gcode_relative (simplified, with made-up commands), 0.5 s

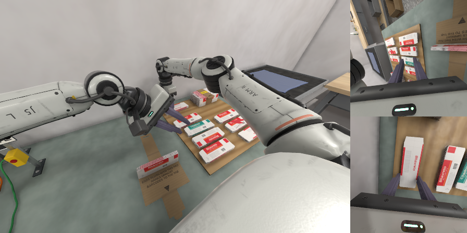R 623 -362 895, -5 -4 -100, -99 10 5, 58. L 360 -244 1030, -12 -69 -71, 12 70 -70, 32. Base. Camera 139 -50 1315, 62 -46 -64, -59 -81 0

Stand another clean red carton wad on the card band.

T1 G91 G1 X1.7 Y-2.3 Z27.3 A0.0 B-0.9 C1.5 S53.6
